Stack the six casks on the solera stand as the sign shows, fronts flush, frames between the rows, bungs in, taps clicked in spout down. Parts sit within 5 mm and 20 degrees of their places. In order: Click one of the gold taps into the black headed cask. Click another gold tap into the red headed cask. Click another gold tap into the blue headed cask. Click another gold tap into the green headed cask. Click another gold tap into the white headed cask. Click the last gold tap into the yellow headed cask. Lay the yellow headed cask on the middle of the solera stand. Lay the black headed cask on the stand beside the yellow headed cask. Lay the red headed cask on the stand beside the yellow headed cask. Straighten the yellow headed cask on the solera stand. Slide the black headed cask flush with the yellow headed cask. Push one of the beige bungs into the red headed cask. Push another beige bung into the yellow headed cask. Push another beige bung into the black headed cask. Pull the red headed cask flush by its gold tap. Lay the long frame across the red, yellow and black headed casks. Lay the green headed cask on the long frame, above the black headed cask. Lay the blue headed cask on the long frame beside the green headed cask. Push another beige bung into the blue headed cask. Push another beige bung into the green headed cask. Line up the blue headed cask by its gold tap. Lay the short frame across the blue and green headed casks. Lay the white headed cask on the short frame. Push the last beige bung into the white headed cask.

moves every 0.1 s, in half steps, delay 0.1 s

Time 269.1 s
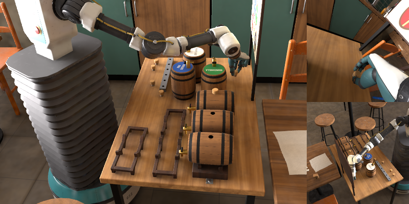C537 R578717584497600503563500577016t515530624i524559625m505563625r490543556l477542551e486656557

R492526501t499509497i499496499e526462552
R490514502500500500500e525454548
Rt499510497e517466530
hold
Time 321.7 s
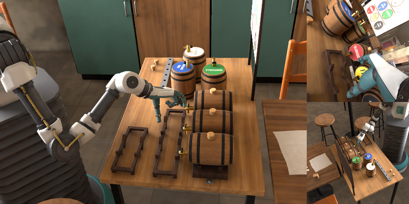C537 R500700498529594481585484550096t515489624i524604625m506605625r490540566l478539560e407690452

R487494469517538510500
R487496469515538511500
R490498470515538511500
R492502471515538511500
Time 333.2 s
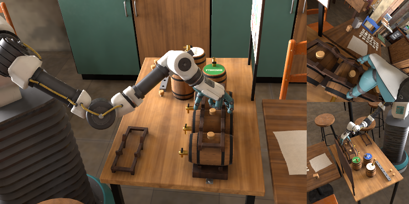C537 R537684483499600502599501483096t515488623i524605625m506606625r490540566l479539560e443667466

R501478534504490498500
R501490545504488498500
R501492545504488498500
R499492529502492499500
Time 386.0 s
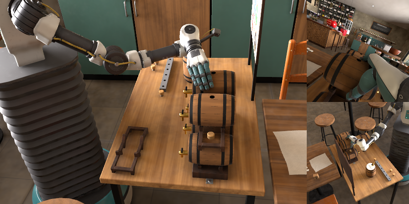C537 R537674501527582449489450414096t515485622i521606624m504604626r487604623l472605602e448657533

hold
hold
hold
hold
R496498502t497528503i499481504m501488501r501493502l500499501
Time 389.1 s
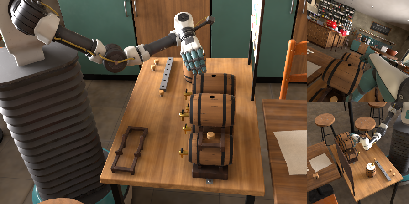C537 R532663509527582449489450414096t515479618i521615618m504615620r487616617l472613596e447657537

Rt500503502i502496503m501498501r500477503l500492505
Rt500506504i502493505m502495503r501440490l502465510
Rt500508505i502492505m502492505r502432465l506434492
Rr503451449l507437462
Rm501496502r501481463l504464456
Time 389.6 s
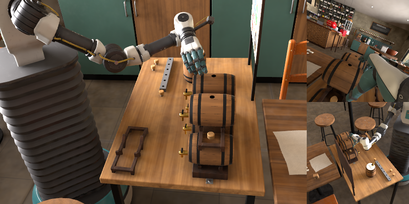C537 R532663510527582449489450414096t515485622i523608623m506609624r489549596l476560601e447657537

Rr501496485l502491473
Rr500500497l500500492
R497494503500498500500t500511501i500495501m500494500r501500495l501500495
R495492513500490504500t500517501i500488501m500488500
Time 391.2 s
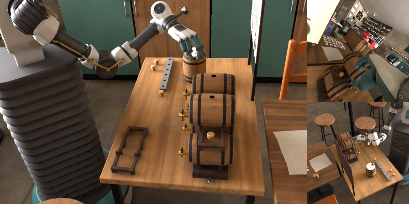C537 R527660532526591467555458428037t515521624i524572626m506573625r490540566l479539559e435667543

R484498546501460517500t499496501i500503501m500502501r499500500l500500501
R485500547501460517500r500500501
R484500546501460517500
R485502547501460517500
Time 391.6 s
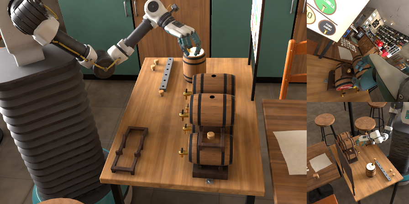C537 R524660541522594474577467446032t515524624i523571625m506571625r490540566l479539560e432669546

R483502548501460517500i500501500
R483504546501460517500
R481504547500460515500
R483506546500460515500
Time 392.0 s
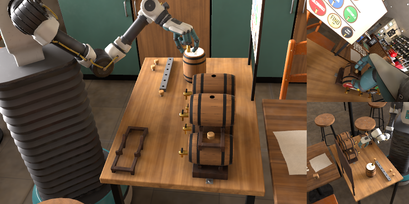C537 R521662551517597480593478472036t514521624i523572626m506572625r490540566l479539560e429669550

R481506547500458515500
R481506547500458515500
R479506548499458513500
R479508548501460513500
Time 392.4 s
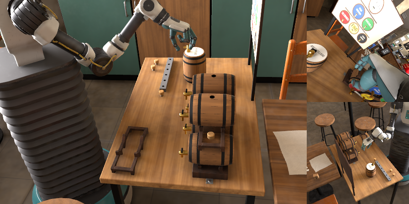C537 R517664560512598483599488499036t514521624i523572626m506572625r490540566l479539560e428669553

R479510548501460513500
R479512548501458513500
R477514549500456511500
R476514547500458511500
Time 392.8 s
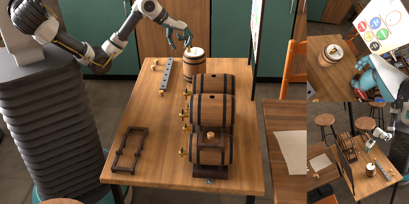C537 R514666568508599486597495523036t514521624i523572626m506572625r490540566l479539560e427668554

R474516548500458511500
R476516547500458511500
R474518548500458511500
R475518549501458508500
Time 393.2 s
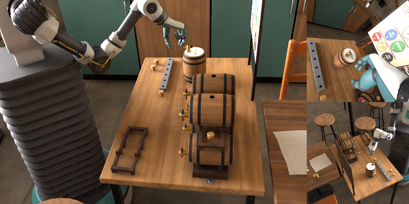C537 R509670578505599487585503553036t514521624i523572626m506572625r490540566l479539560e426668556

R475520549501458508500
R474524548501456508500
R473526548501456508500
R473528548503456507500
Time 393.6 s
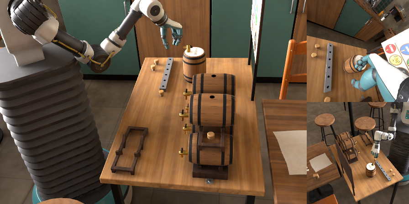C537 R504675587503599489566507574036t514521624i523572626m506572625r490540566l479539560e425668558

R471528549503458507500
R471530549503458507500
R471532549502458506500
R470534547504458505500
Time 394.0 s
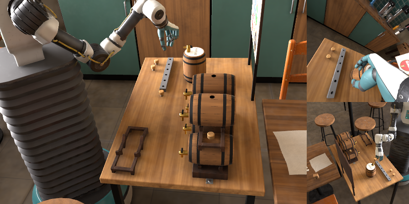C537 R499682597501600491542508590036t514521624i523572626m506572625r490540566l479539560e424667560

R467536546506456504500
R465538547506456504500
R465540547505458502500
R464544548505458502500
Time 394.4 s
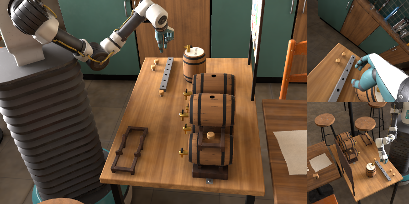C537 R494688605500600493518507598036t514521624i523572626m506572625r490540566l479539560e423667561

R463546546505458502500
R461544547505456502500
R461540547506458500500
R467532540504464500500
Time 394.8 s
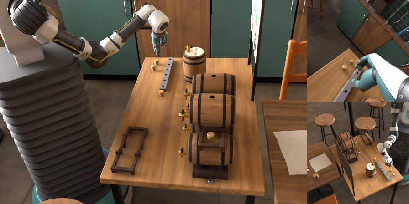C537 R486698615500600497485503599036t514521624i523572626m506572625r490540566l479539560e422666565

R479518522
hold
R497496499502500499500
hold
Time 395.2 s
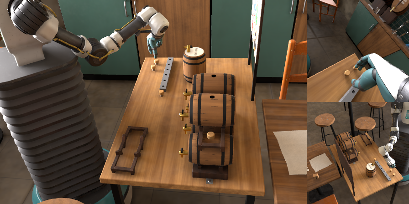C537 R483702619500600498473502596036t514521624i523572626m506572625r490540566l479539560e422665566

hold
hold
R493508505500486500500
R489520509500472500500
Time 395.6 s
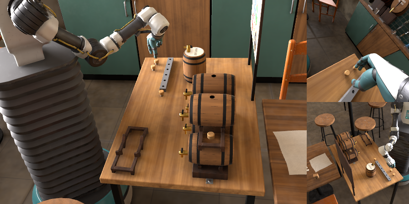C537 R483702619500600499473501596036t514521624i523572626m506572625r490540566l479539560e422665566

R488526512500464500500
R488526514500462500500
R489526511501462502500
R489524511501466502500
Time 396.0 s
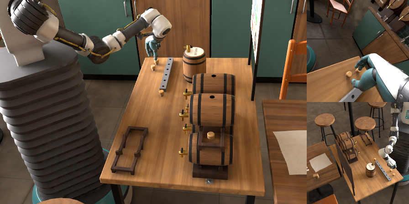C537 R481707621500600499454501589036t514521624i523572626m506572625r490540566l479539560e425662567

R492514506500478500500
hold
hold
hold
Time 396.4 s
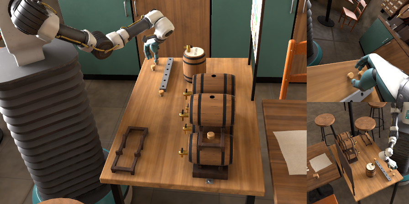C537 R480710622500600499440500580036t514521624i523572626m506572625r490540566l479539560e428658568

hold
R497516503502500499500
R498534505
R497548503
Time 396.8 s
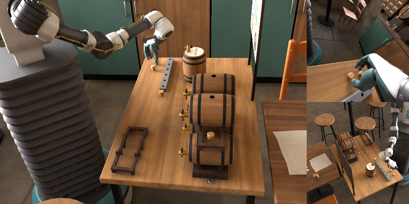C537 R480712622500600500440500580036t514521624i523572626m506572625r490540566l479539560e428658568

R498544501
R496534502
R498520501
R498508501
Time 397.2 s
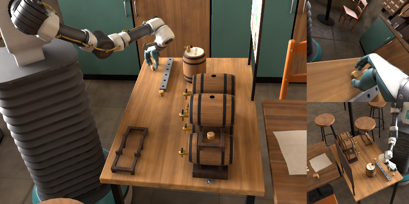C537 R480721622500600500440500580036t514521624i523572626m506572625r490540566l479539560e430657568

hold
hold
Rt501505500i500494500m500495500
hold
Ri500494500m500495500
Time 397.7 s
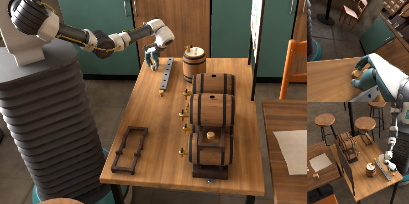C537 R480722622500600500440500580034t515522624i523571626m506572625r490540566l479539560e430657568

Rt500504500i500494500m500495500
Ri500494500m500495500
Rt500503500i500494500m500495500
Rt500504500i500494499m500495500
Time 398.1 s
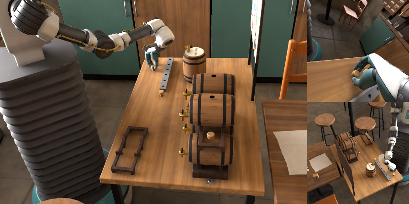C537 R480722622500600500440500580021t515528624i524563626m506564625r490540566l479539560e430657568

Rt500499500i500499499m500495500
Rm500498500
Rt501507498i499496499m500498499l500500499
Rt501515497i499493499m500497498r500500497l500500497
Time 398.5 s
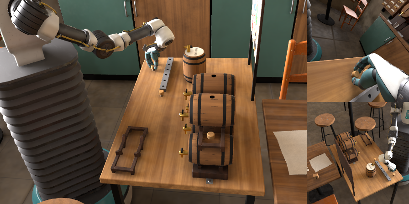C537 R480722622500600500440500580020t515526625i524561625m506560626r490540566l479539560e430657568

Rt501514497l501500497
Ri499493498m500496498r500500497
Rt501511497i499492497r500500497l501501497
Rm500495498
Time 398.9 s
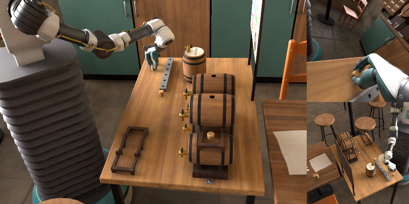C537 R480722622500600500440500580017t515529624i524561626m506561625r490540563l479539557e430657568

Rt501512497r500500497
Rr500500497l500500498
Rt502513497m499495498l500500498
R498484501m499494498r499501497l500500498
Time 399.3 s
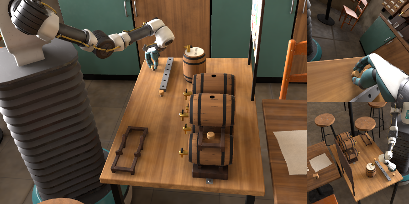C537 R480722622500600500440500580017t514528624i524560625m507561625r491540560l479540554e430657568

R498460501l500501498
R504442490500502500500t503514496i498492497
R516442472499510503500r500501499l500501499
R532448448499518503500t503515495i498491497r500501499
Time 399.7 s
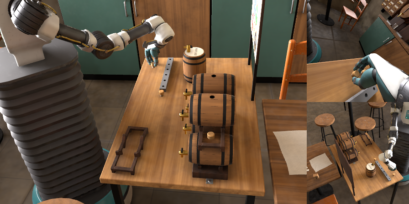C537 R481716622500600500440500580017t515529624i524560625m506560625r490541557l479541552e429658568

R548446428499524503500t502516495m500494497l500501499
R555442414499528503500i498490497r500502499
R557442409497530503500
R555442408496530502500
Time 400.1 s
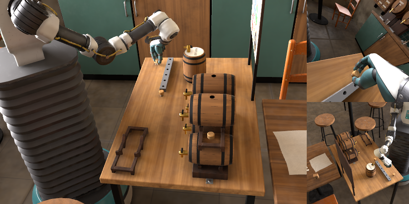C537 R489706610499600500452499588016t515529624i524560625m506560625r490542556l478542551e432662560

R553442409498530501500
R552442407498530501500
R551444405498530501500
R551444405498532501500
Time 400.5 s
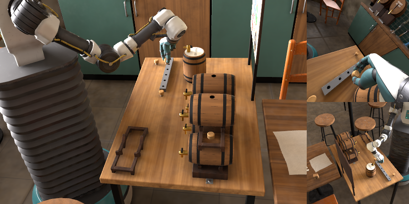C537 R500695591497600499471500596016t515529624i524560626m506560625r490543556l478542551e438663546

R551444405498532501500
R549442404498532501500
R547442405498530501500
R546442403497532499500
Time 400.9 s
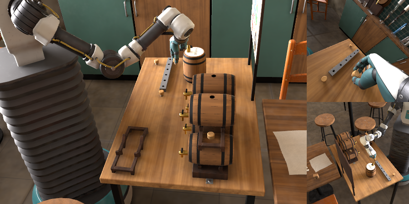C537 R511684571496600498494501600016t515529624i524560626m506560625r490543556l478542551e446660527

R544442403497532499500
R542442404497532499500
R542440404500532500500
R542442402500532500500
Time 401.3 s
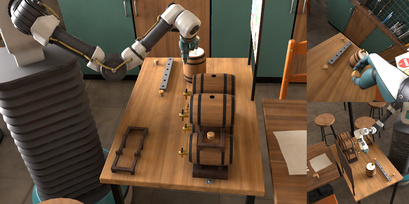C537 R521673552496600498516503599016t515529624i524560626m506560625r490543556l478542551e451654513

R541440401499532498500
R538440399499532498500
R536442400499532498500
R536442400501534497500
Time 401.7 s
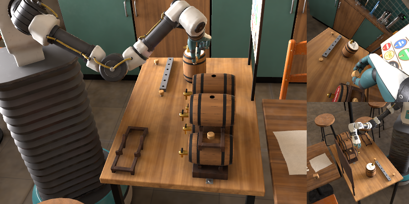C537 R529662533496600499536502593016t515529624i524560626m506560625r490543556l478542551e453645500

R534444399500534496500
R534444399500534496500
R529446399500534496500t503515496i498489496
R526456411500530496500
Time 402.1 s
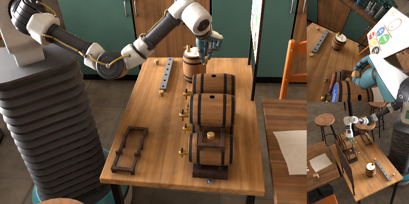C537 R536653516498600500554501584016t515529624i524560626m506560625r490543556l478542551e454639493

R516472430500524496500
R509496459501516497500
R501524482
R498532496
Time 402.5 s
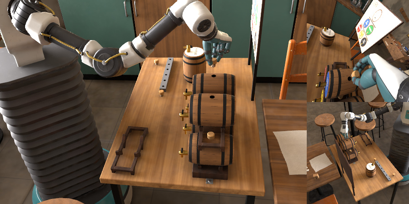C537 R540648501500600501567499574016t515529624i525560625m506560625r490543556l478542551e454633487

R496520502
R496504502
hold
Ri497489496m500495498
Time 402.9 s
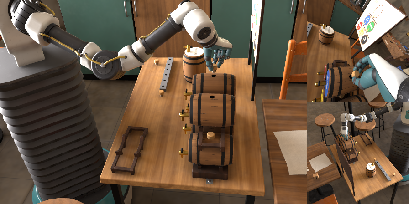C537 R541653501500600501568499573016t515529624i525560625m506560625r490543556l478542551e452635486

hold
R494502502498500501500
R492506501496500502500
R492510501496500502500
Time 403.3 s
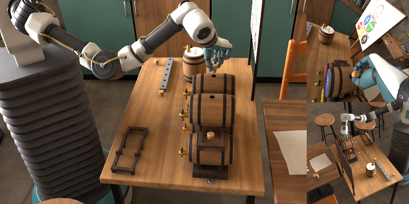C537 R540654501500600501568500573016t515529624i524560625m506560625r490543556l478542551e452636486

R494508500
R498506501
R501504502
R503504501
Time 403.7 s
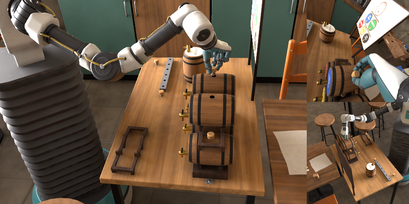C537 R540656500499600499568501573016t515529624i524560625m506560625r490543556l478542551e452636486

R501504502
R498504501
R496504502
R496504502
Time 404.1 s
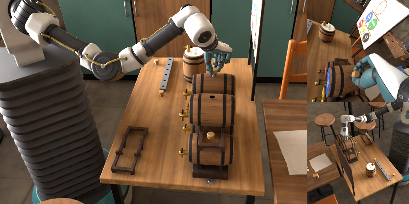C537 R541657501499600499568501573016t515529624i524560625m506560625r490543556l478542551e452636487

hold
hold
hold
hold
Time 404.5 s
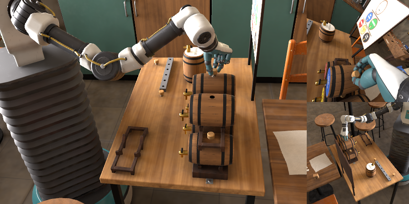C537 R541658501499600499568501573016t515529624i524560625m506560625r490543556l478542551e452637487

R496502502m500496499
R496506502t502512497i498491497m500497499
R496502502t501504499i499497499m500499500
R496498502t500499500i500501500m500501500
Rt500497500i500503500m500503500
Rt500495500i500505500m500505500
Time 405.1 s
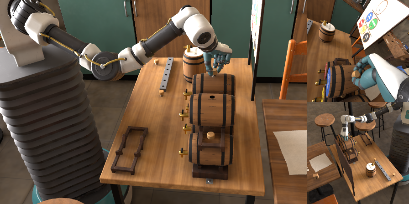C537 R541658501499600499568501573019t515527624i524561626m506561625r490543556l478542551e452637487

Rt500495500i500509500m500508500r500498504l500498504
Rt500498500i500507500m500506500l500499503
Rt500501500i500504500r500498507l501498506
R496492500r500500504l500499502
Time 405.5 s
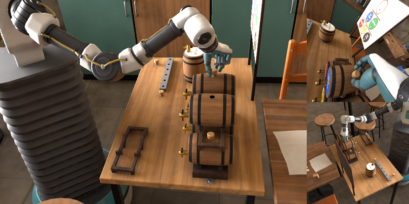C537 R541658501499600499568501573031t515523624i524568626m506568625r490541559l478541553e452637487

R495474498r500500504l500500502
R497456497501500497500t500506500i500495500m500496500r500499504l500499504
R497460499t500505500
R496480500t500505500i500494500m500496500
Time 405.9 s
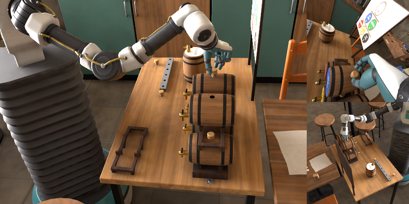C537 R541653500500600500568500573026t515527624i524567626m506567625r490540565l478539558e453635487

Rt500504500i500494500m500496500
Rt500504500i500494500m500496500
Rt500504500i500494500m500496500
Rt500504500i500494500m500496500
